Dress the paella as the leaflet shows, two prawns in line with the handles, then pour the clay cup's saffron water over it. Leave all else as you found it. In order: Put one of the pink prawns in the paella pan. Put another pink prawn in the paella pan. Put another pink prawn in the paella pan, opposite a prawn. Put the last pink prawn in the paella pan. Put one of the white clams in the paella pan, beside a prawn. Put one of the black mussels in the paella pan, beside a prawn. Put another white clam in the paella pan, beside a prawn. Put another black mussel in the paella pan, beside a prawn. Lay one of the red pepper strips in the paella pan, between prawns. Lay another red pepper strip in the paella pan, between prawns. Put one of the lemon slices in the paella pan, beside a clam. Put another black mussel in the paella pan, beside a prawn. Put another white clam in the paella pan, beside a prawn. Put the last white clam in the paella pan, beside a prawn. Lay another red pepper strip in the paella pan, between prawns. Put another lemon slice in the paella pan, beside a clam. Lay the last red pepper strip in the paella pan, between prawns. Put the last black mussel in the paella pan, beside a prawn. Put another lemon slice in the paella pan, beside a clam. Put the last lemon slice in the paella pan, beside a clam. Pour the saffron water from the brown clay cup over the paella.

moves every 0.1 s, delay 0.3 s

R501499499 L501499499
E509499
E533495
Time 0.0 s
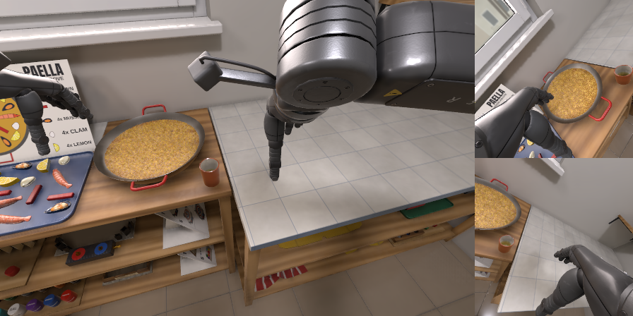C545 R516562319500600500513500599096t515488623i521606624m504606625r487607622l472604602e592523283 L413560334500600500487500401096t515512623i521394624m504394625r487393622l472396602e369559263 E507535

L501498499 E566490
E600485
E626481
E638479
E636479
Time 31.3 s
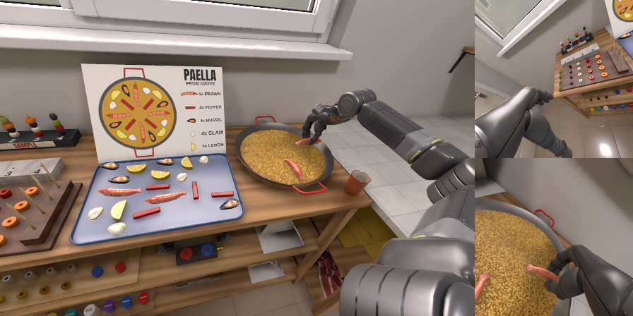C541 R578602404500600500476500597013t516532625i524560625m507560626r490543556l478541551e612560308 L364561240500600500562500421096t515512623i521394624m504394625r487393622l472396602e383560159 E461534

hold
R498499499
Rm499490495
hold
R499498499500501500500
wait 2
R499506499501499500500
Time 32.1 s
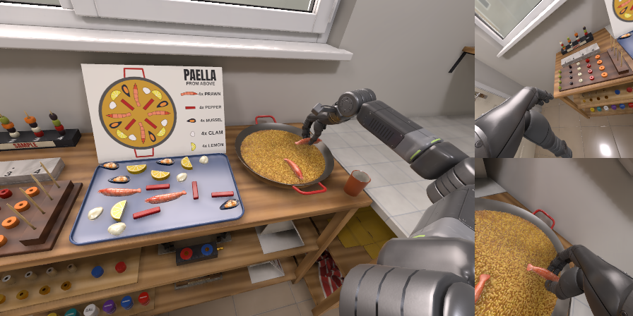C541 R578603404500600500476500597013t516532625i524560625m507559625r490543556l478541551e612560308 L364561240500600500562500421096t515512623i521394624m504394625r487393622l472396602e383560159 E461534

R499512499501497500500
R499517498500497500500
R499516499
R500513499t499514496i499495499
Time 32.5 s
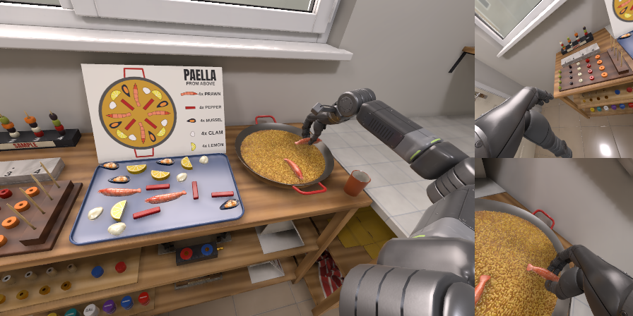C541 R578604404500600500476500597013t516532625i524560625m507559625r490543556l478541551e612560307 L364561240500600500562500421096t515512623i521394624m504394625r487393622l472396602e383560159 E461534

R500507500t499511497i499497499m499493497
R500503499t500504499i500499500m500498499
Rt500499500i500501500m500501500
R499500499i500501500m500501500
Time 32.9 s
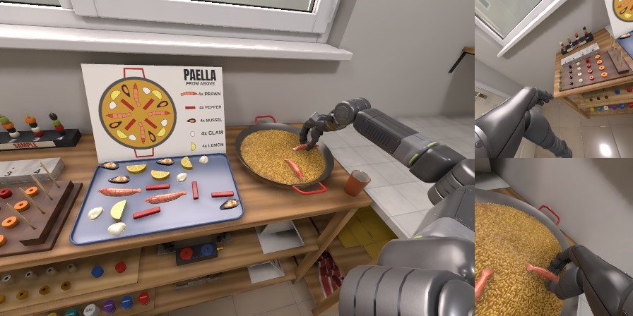C541 R578610404500600500474500596013t516532625i523560625m507559625r490543556l478541551e612560307 L364561240500600500562500421096t515512623i521394624m504394625r487393622l472396602e383560159 E461534

Rt500498500i500502500m500501500
Rt500498500i500503500m500502500
Rt500495500i500506500m500506500r500499501l500499501
Ri500504500r500497503l501497503
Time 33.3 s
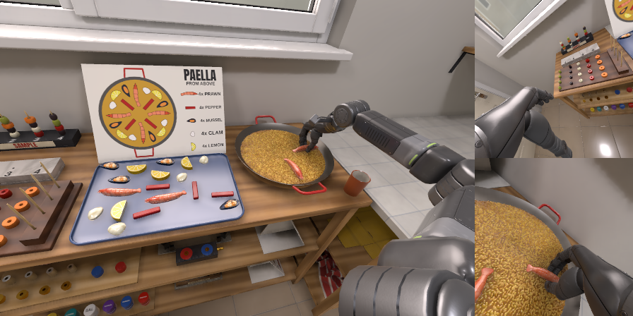C541 R578611403500600500474500596017t516530625i523561625m507561626r490543556l478541551e612561307 L364561240500600500562500421096t515512623i521394624m504394625r487393622l472396602e383560159 E461534

Rt500498499r500498506l500499504
Rl500499503
R500495500r500500503l500501504
R500488500t500501500r500500502
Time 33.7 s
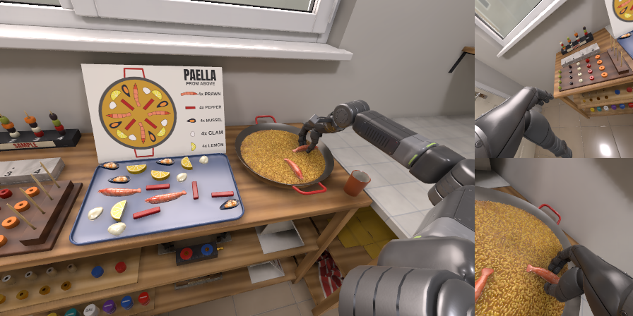C541 R578611403500600500474500596027t515525625i523567625m507567626r490540558l478539553e612560307 L364561240500600500562500421096t515512623i521394624m504394625r487393622l472396602e383560159 E461534

R497478499r500500502l500501503
R493469496r500500502
R483470492t499497500i500504500m499503499r500500502l501500501
R471479487500501500500r500500502
